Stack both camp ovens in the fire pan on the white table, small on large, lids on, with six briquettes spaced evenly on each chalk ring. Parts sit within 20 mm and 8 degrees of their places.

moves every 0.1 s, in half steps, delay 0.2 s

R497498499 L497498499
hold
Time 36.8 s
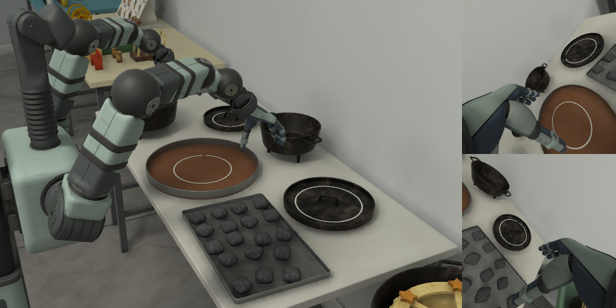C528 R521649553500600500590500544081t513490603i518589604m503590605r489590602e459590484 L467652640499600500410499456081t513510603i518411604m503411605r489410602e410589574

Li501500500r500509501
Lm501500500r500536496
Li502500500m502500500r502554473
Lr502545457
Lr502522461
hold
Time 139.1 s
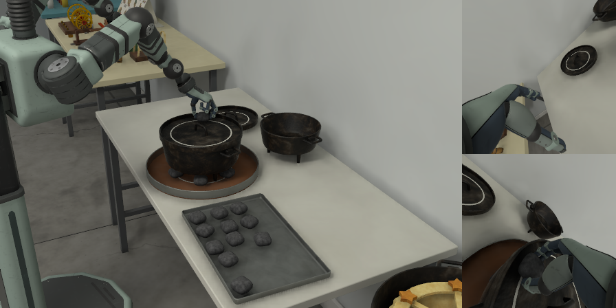C528 R478690690500600501600500500040t512512604i520565606m506565605r492536547e435596642 L406655766500600500423500436081t512510603i520412605m505410606r491466555e358563702

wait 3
Rt501511499i499495500m499495499
R499500496t500502500i500499500m500499500
Rt500499500i500501500m500501500
hold
Rt500499500i500501500m500501500
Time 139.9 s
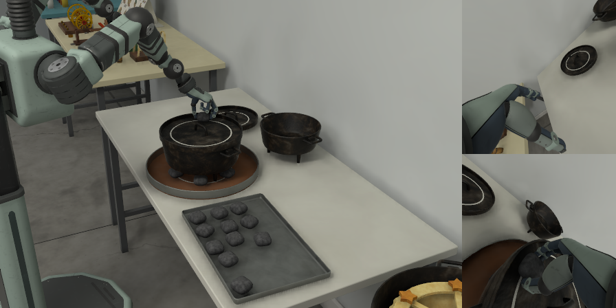C528 R478690690500600501600500500042t512511605i520565606m505565605r492536547e435596642 L406655766500600500423500436081t512510603i520412605m505410606r491466555e358563702

R500494496i500501500m500501500
R504470488t500496500i500504500m500504500
R507444474500504500500t500493500i500508500m500508500r500499503
R511440442502508499500t500491500i500510500m500510500r500498505
R516452410502512499500t500492500i500510500m500510500r500498506
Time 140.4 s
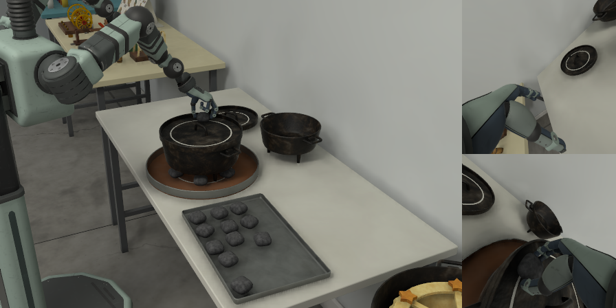C528 R478688689500600500600500501046t512509605i520567606m506567605r492536547e435594641 L406655766500600500423500436081t512510603i520412605m505410606r491466555e358563702

R521472390500514500500r500499505
R521490386498514501500
R523500385500514500500r500500502
R523500385500516500500
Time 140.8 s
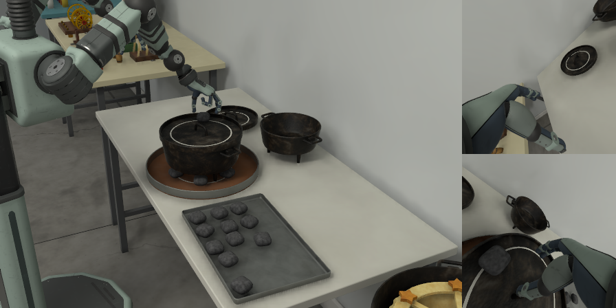C528 R481678673500600501600500493066t512500605i521579606m506579605r492534553e439582630 L406655765500600500423500436081t512510603i520412605m505410606r491466555e358563701

R521500386500516500500
R521500386500514500500
R521500386500514500500e533490431
R521502386498514501500e532494429
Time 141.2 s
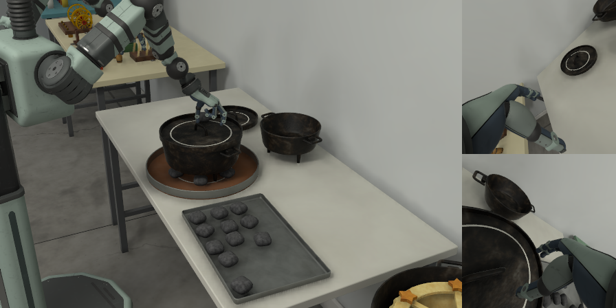C528 R486678650500600501598500482068t512499605i520580606m506580605r492534555e446576617 L406655766500600500423500436081t512510603i520412605m505410606r491466555e358563702

R520506384498516501500
R519508387500516500500
R520514389500514500500
R520520389500514500500
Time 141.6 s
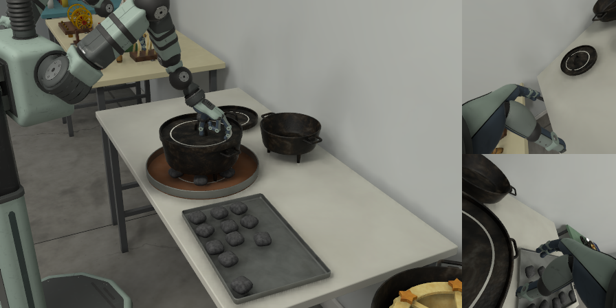C528 R490679626500600501596500472068t512499605i520580606m506580605r492534555e452574601 L406655765500600500423500436081t512510603i520412605m505410606r491466555e358563702

R518526389500514500500
R519530391499514498500
R520534393499514498500
R520536393498514501500
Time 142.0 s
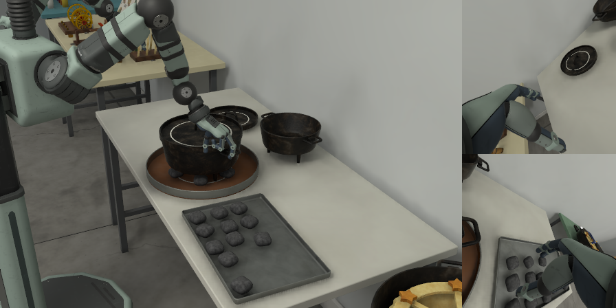C528 R495683603500600501592500462068t512499605i520580606m506580605r492534555e456575585 L406655765500600500423500436081t512510603i520412605m505410606r491466555e358563702

R518536394500514500500e510534423
R518536394500514500500e506536424
R518536394500514500500
R518536394499514498500
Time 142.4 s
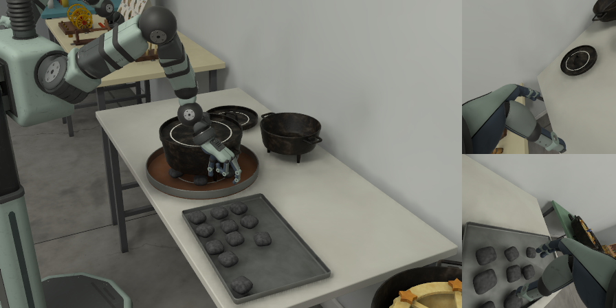C528 R499691580500600501588500453068t512499605i520580606m506580605r492534555e459581570 L407655765500600500423500436081t512510603i520412605m505410606r491466555e358563702

R518536396499514498500
R518536394500514500500
R518536394500514500500
R518536394500514500500
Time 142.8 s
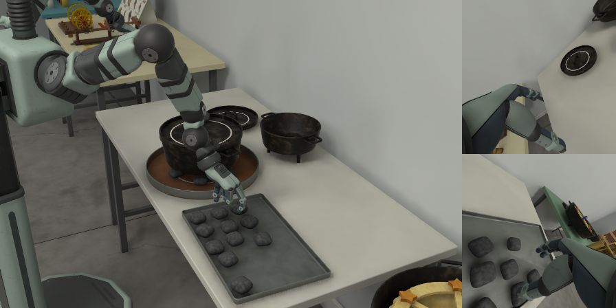C528 R504699558501600501583500444068t512499605i520580606m506580605r492534555e458588556 L407654765500600500423500436081t512510603i520412605m505410606r491466555e358563702

R518534396499514498500
R518534396499512498500
R517534396499512498500e496554463
R516532401500512500500e493558462
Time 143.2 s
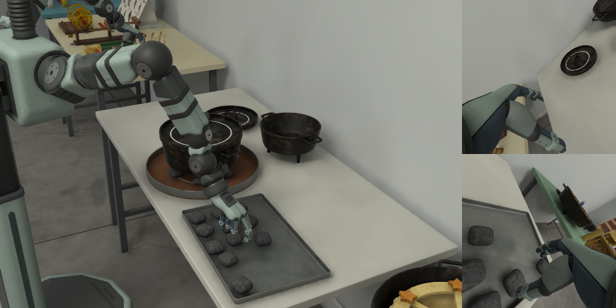C528 R508707535501600501577500436068t512499605i520580606m506580605r492534555e458596548 L407654765500600500423500436081t512510603i520412605m505410606r491466555e358563702

R513528415500512500500e490554465
R511520435499510498500
R503510464
hold
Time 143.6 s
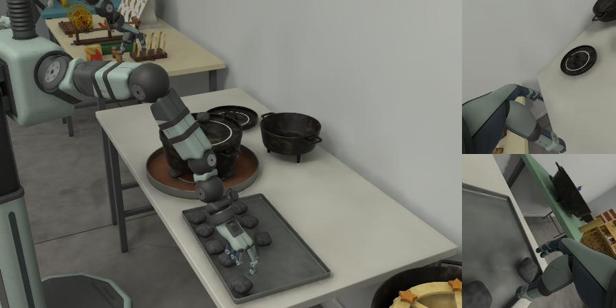C528 R512714515501600501571500429068t512499605i520580606m506580605r492534555e456607540 L407654765500600500423500436081t512510603i520412605m505410606r491466555e358563702

hold
hold
hold
R497498499
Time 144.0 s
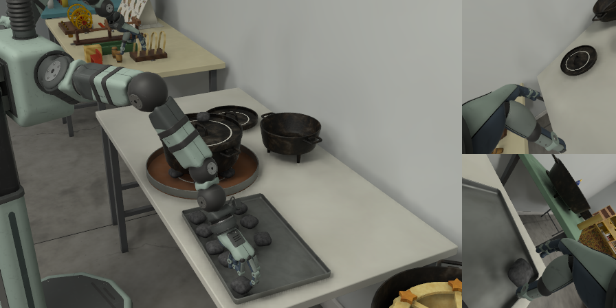C528 R513716510501600500569499428068t512499605i520580606m506580605r492534555e455610539 L407655765500600500423500436081t512510603i520412605m505410606r491466555e358563702

hold
R496504501t500503500i499499500m500497500
R495516504500502500500t500506500i499496500m500494500
R495528504t500509500i500492500m500490500
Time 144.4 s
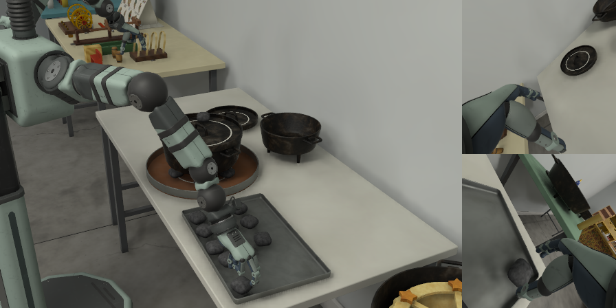C528 R513716510501600500569499428068t512499605i520580606m506580605r492534555e455610539 L407654765500600500423500436081t512510603i520412605m505410606r491466555e359563702

R494534502t500511500i500490500m500489500
R496532500t500511500i500491500m500489500
R496524500t500504500i500491500m500495500e494532491 Le502502499
R496512500t500503500i500497500m500496500e499516503
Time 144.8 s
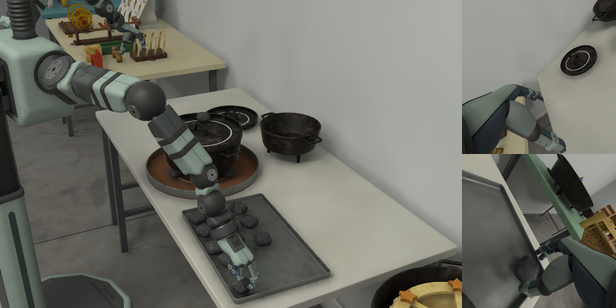C528 R512721511501600500568500427052t512507605i520572606m506570605r492534555e454616536 L407655765500600500423500436081t512510603i520412605m505410606r491466555e358563702

R496504501500500500500t500498500i500496500m499500500
Rt501506499i500497499m500496499
Rt501514498i499493499m500493498r500500498
Rt502521496i499491498m500490497
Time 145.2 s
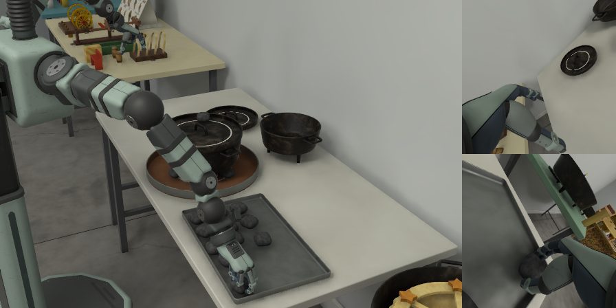C528 R512725511501600500568499427043t512511605i520566606m505566605r492534555e453620535 L406655765500600500423500436081t512510603i520412605m505410606r491466555e359564702

Rr500500498
Rt501521496i499490498m499489498r500500498
Rr500500498
R497492503r500500498
R494474507500498500500
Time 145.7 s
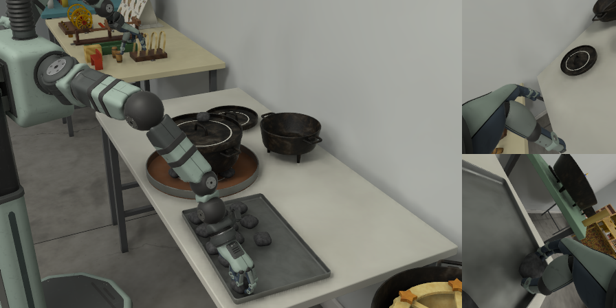C528 R512725511501600500568499427040t513512604i520565605m505565605r492534553e453620535 L406655765500600500423500436081t512510603i520412605m505410606r491466555e359564702

R494454513500496500500r500500498
R489432530500490500500
R478422552500484500500
R469426573500478500500r500501498
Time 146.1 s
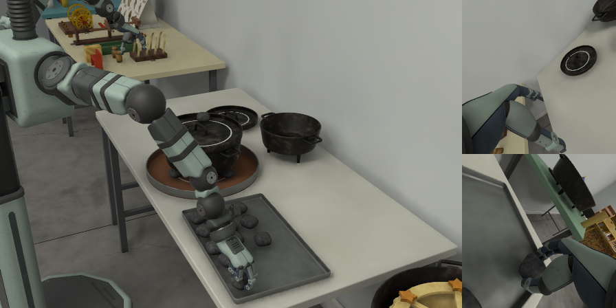C528 R512721512501600500569499428040t512512604i520564605m505564605r492534551e455614537 L407654765499600501423500436081t512510603i520412605m505410606r491466555e358564702

R464440588500472500500
R463454597500468500500
R462462599500466500500e493446531
R463466601501466502500r500501499e491454527
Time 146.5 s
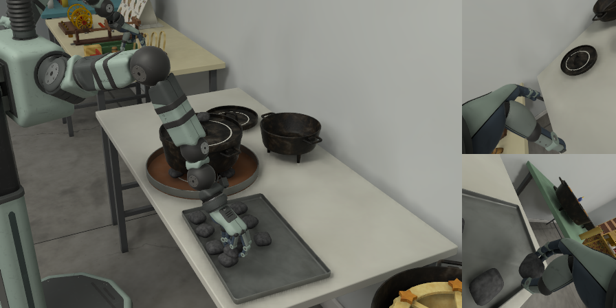C528 R507706527501600500580499440040t512512604i520564605m505564605r492535548e457595547 L406655765500600500423500436081t512510603i520412605m505410606r491466555e358564702

R464466603503468501500e492460529
R464464603502468499500e491460532
R464464603500466500500e489462532
R464464603500466500500e489464532
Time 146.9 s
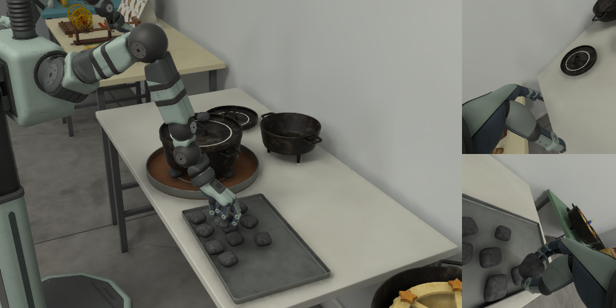C528 R499699548501600500592499460040t512512604i520564605m505564605r492536547e455584553 L407654765500600501423500436081t512510603i520412605m505410606r491466555e359563702

R464464603500466500500e490466534
R463464601500468500500
R463466601501468502500
R461466602501466502500
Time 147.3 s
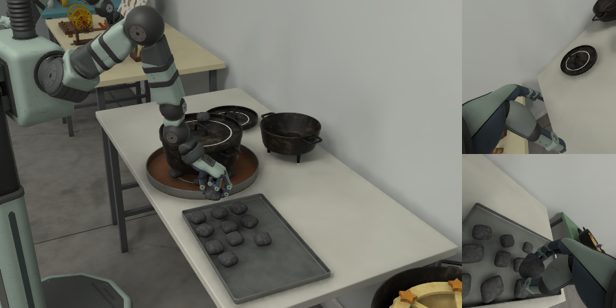C528 R492692570501600500599499484040t512512604i520564605m505564605r492536547e453576560 L407654765500600501423500436081t512510603i520412605m505410606r491466555e359563702

R463464601500466500500
R463464601502468499500
R464466603502468499500
R462472604500466500500
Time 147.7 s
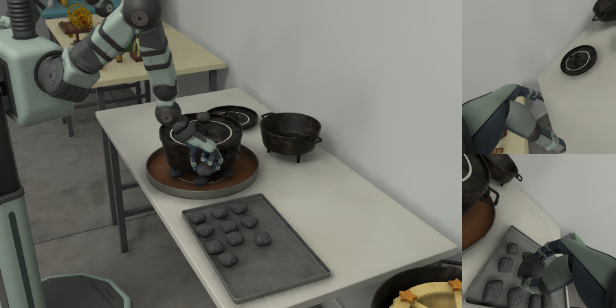C528 R485685591501600500600499508040t512512604i520564605m505564605r492536547e450570570 L407655765500600500423500436081t512510603i520412605m505410606r491466555e359563702

R463476606500466500500
R463482606501466502500
R463486606501466502500
R463490606502464499500
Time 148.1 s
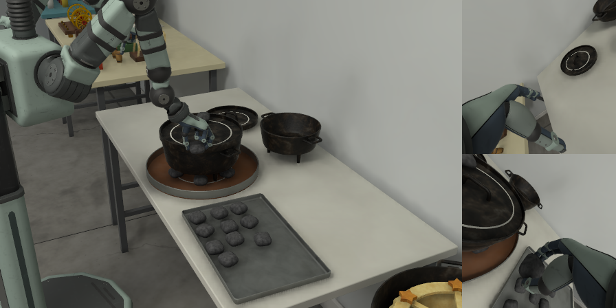C528 R477679613501600500595499532040t512512604i520564605m505564605r492536547e446564585 L406655765500600500423500436081t512510603i520412605m505410606r491466555e359563702

R463496606502464499500
R463498606500466500500
R463500606500466500500
R461500606502466499500
